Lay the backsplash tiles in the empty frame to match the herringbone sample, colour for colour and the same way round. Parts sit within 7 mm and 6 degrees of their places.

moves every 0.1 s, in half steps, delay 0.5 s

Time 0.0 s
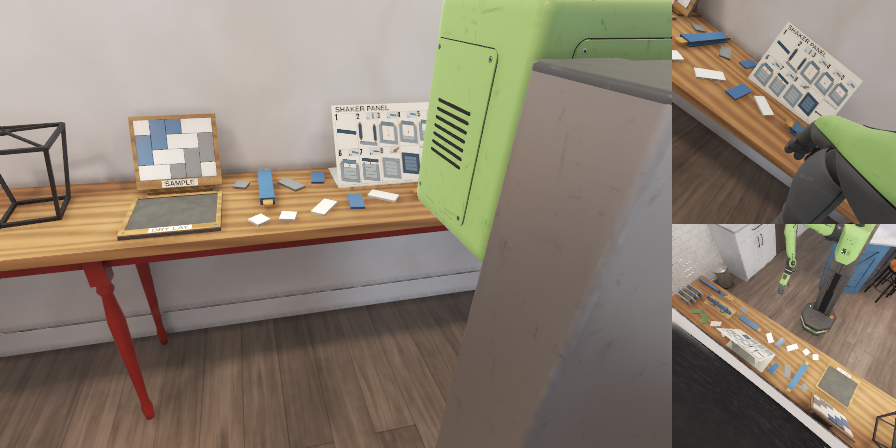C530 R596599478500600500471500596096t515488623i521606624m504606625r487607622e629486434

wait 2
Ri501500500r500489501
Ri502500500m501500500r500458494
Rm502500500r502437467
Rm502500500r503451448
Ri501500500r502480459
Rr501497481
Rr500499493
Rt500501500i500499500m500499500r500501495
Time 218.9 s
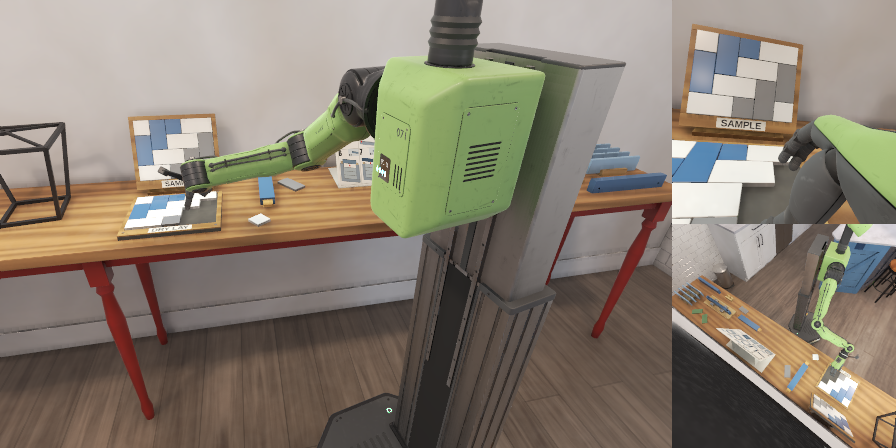C530 R398636516455585527516478596064t515508624i524586625m507586625r490541566e487588496

B505500475
R500502500 B507500465
B507500469
B505500483
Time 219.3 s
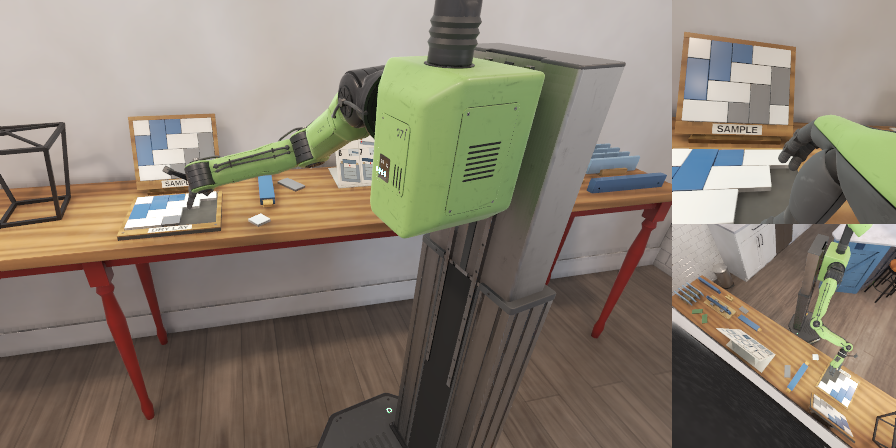C530 R399636516455585527516478596064t515508624i524586625m507586625r490541566e487588496

R500498497 B510500496
B522500502
B531500502
B529500501
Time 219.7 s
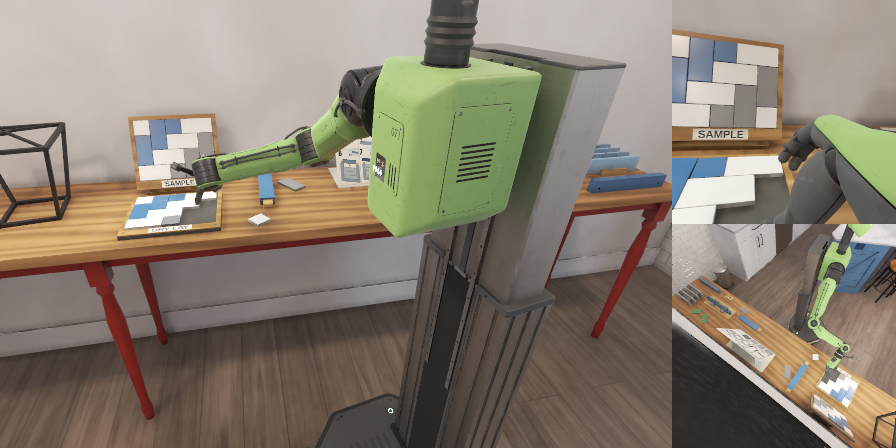C530 R406636527457585530523478595064t515508624i524586625m507586625r490541566e493588500

B516500500
B505500494
B502500481
B505500465
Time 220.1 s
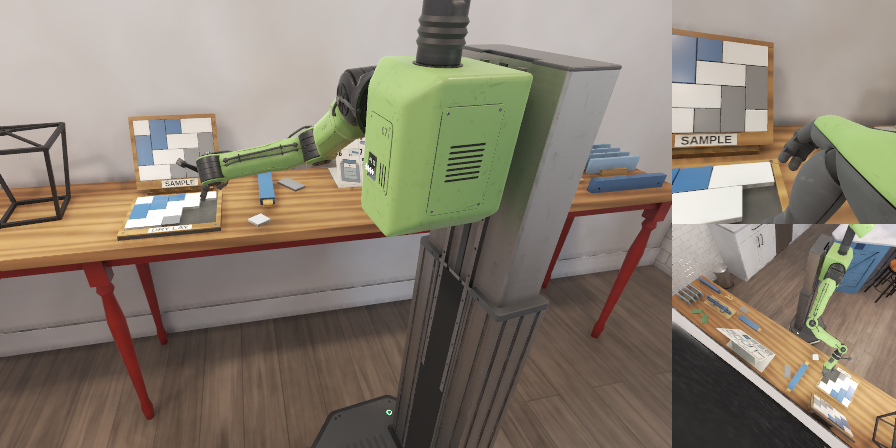C530 R403636527457585531525478594064t515508624i524586625m507586625r490541566e486588498

R496504501 B510500452
R496504501 B513499442
B514499433
R504498502 B515499428
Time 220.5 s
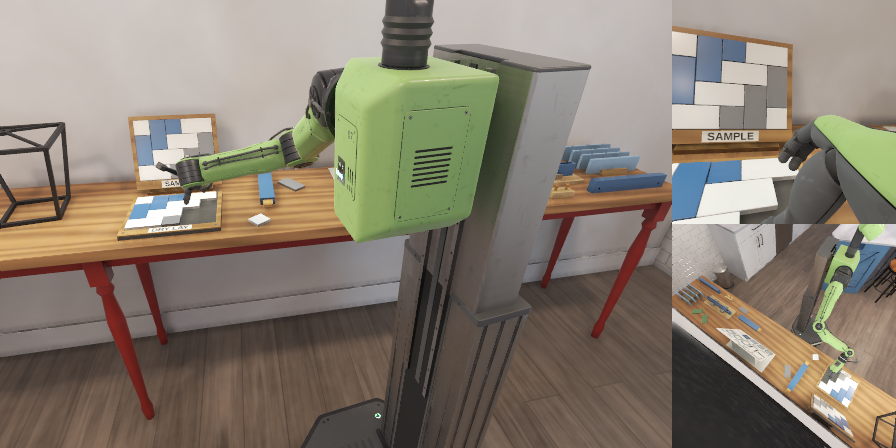C530 R397636526458585532525478594064t515508624i524586625m507586625r490541566e484588497

B516499426
R500500500 B516499427
B514499431
B513499438
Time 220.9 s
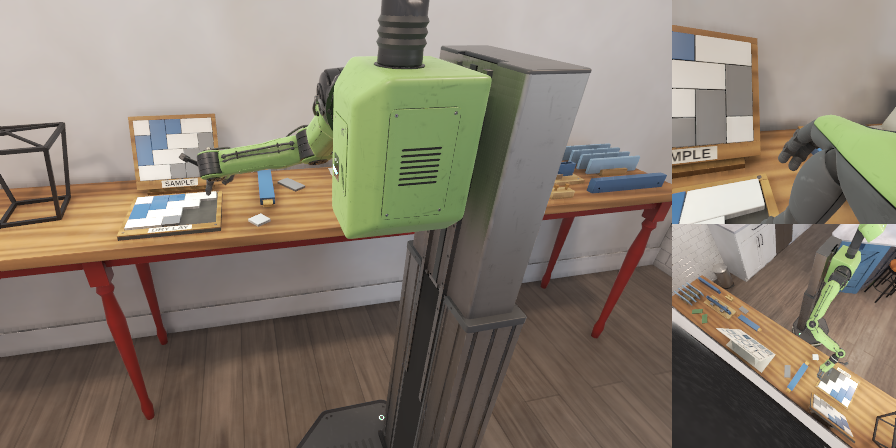C530 R413636545463585538539477589064t515508624i524586625m507586625r490541566e497588504

B511499447
B509500459
R497498497 B505500473
B502500487
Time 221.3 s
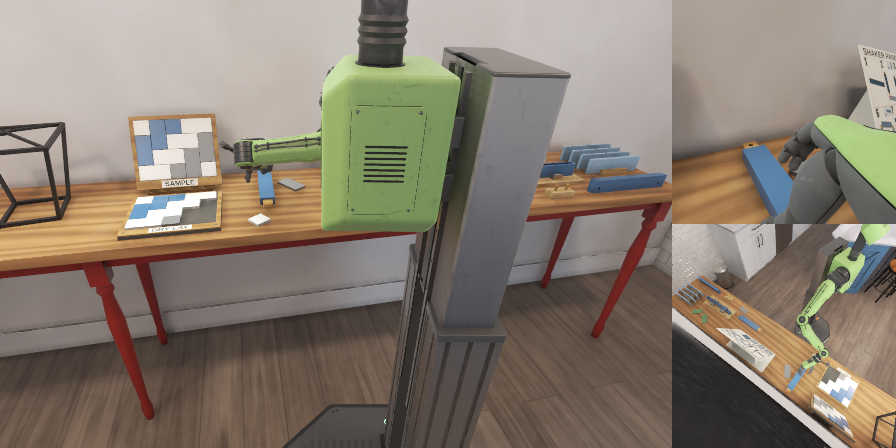C530 R442636568472585545558477579064t515508624i524586625m507586625r490541566e514588510

R497498497
R499498498
hold
hold
